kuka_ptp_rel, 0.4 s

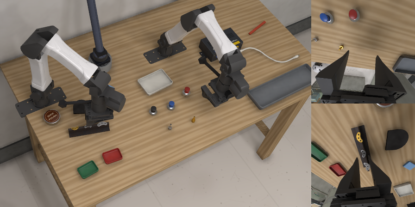R joints 33 1 116 64 90 -38, 272 -195 69, 0 -1 -100, -95 32 0, 28. L joints 1 27 73 83 90 0, 398 295 113, -5 0 -100, 2 100 0, 75. Camera 1123 -580 1583, -44 36 -82, 51 85 10

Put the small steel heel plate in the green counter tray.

R: PTP_REL {A1 -0.14, A2 0.70, A3 2.38, A4 -3.16, A5 -0.87, A6 0.15}
R: GRIP(25.2)
